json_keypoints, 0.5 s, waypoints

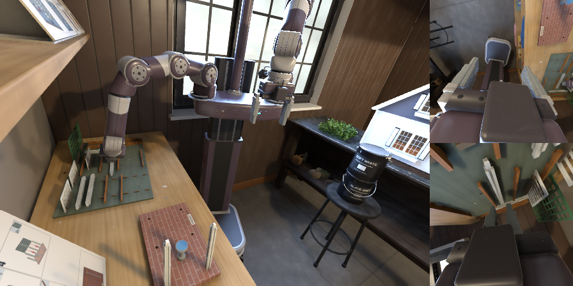R 153 -600 921, -65 -32 -69, 26 -95 19, 22. L 415 0 1243, 0 0 -100, 0 -100 0, 94. Base. Camera 980 -281 1448, -87 17 -46, 14 98 11
{"right": {"points": [230.3, -561.8, 1004.3, 147.1, -580.1, 917.2, 158.0, -619.9, 925.4]}, "left": {"points": [414.8, 0.0, 1363.3, 414.6, -56.8, 1243.2, 414.6, 57.2, 1243.4]}, "base": [0.0, 0.0, 0.000]}

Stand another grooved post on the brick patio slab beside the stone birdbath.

{"right": {"points": [179.3, -581.3, 952.9, 96.5, -600.0, 865.5, 107.5, -639.8, 873.8]}, "left": {"points": [414.4, -0.3, 1363.4, 414.2, -57.0, 1243.3, 414.2, 57.0, 1243.6]}, "base": [0.0, -0.1, 0.000]}
